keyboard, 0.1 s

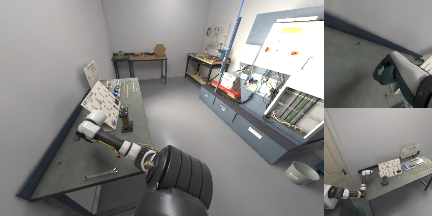R -424 539 415, -3 100 3, -96 -4 27, 2, tips 15 34 124, 16 57 126, 7 45 63, -10 43 56, -22 42 51. Base. Head -74 35. Camera 1510, 1 58 82, 100 -1 0

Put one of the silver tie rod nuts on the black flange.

> d11 r7 w14 e4 x2
